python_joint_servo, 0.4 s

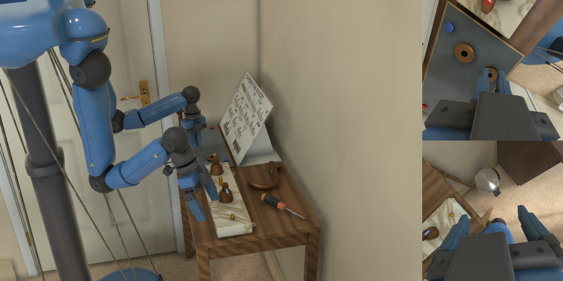R joints 40 -10 140 0 -108 0, 330 -426 219, 29 -24 -93, -64 -77 0, 94. L joints -8 4 106 0 -109 -68, 452 165 104, 1 -1 -100, -97 -25 0, 17. Torso joints 771. Base. Camera 52 -1477 1009, 24 85 -47, 95 -30 -6
right.servo_j([0.703, -0.168, 2.437, 0.006, -1.883, -0.006])
right.gripper.move(0.094)
left.servo_j([-0.134, 0.071, 1.842, 0.005, -1.907, -1.181])
left.gripper.move(0.017)
torso.move(0.771)
base.move(0.000, 0.000, 0.000)

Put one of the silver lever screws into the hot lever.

right.servo_j([0.702, -0.168, 2.436, 0.005, -1.883, -0.005])
left.servo_j([0.157, 0.057, 1.806, 0.003, -1.866, -1.340])
